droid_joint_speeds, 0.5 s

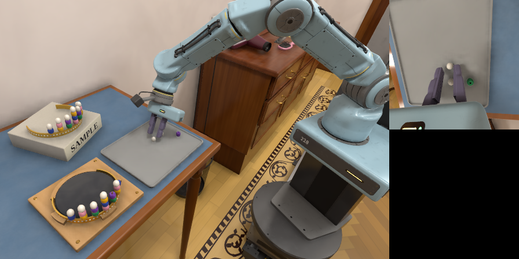R joints 19 56 -23 82 -100 -57 -91, 648 -277 816, 40 23 -88, 48 -88 -1, 20. Torso joints 476. Camera 905 257 1289, -49 -62 -61, -83 55 10

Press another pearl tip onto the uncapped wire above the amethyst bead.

[-0.01, 0.04, 0.01, -0.02, 0.02, 0.03, -0.02, 0.72, 0.000]
